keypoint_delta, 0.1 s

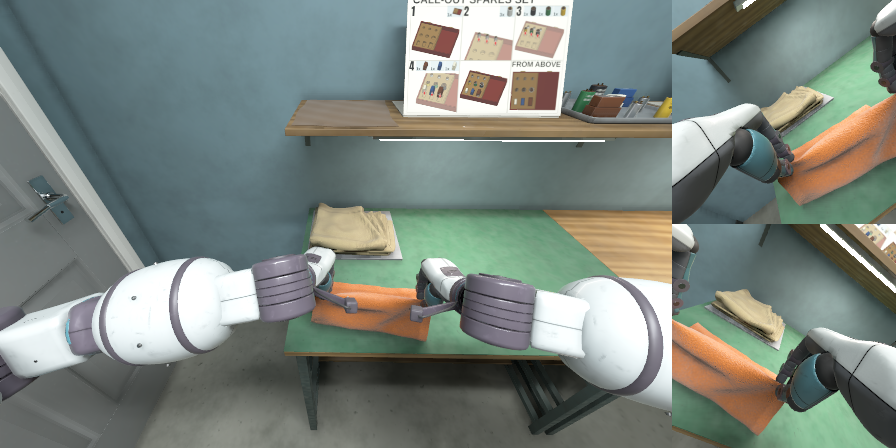R 208 494 362, 2 98 19, 8 -19 98, 0, tips 23 49 152, 30 70 154, 6 69 153. L -30 489 390, 3 98 19, -15 19 -97, 0, tips 22 -47 155, 32 -65 156, 6 -62 155. Base. Head 0 37. Camera 1403, 0 60 80, 100 0 0

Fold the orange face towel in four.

R500502520500499497500501489t501514495i500489496m500496498 L502504520498500495498500495t502476491i497517494m500505497 B500500500
